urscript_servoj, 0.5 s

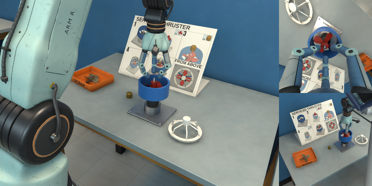R joints -23 11 104 -5 54 -84, 409 169 168, 1 0 -100, -33 94 0, 32, tips 0 -24 146, 21 12 147, -21 12 146. Torso joints 188. Base. Camera -88 -391 521, 53 68 -51, 80 -60 2
servoj([-0.3938, 0.1954, 1.8198, -0.0923, 0.9420, -1.4684])
rq_move(198)
set_thumb([0.000, -0.024, 0.146])
set_index([0.021, 0.012, 0.147])
set_middle([-0.021, 0.012, 0.146])
set_torso([0.188])
set_base([0.000, 0.000, 0.0000])

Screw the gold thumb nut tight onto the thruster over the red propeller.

servoj([-0.5566, 0.2770, 1.6917, -0.1164, 1.0124, -1.2749])
rq_move(197)
set_thumb([0.000, -0.025, 0.146])
set_index([0.020, 0.012, 0.147])
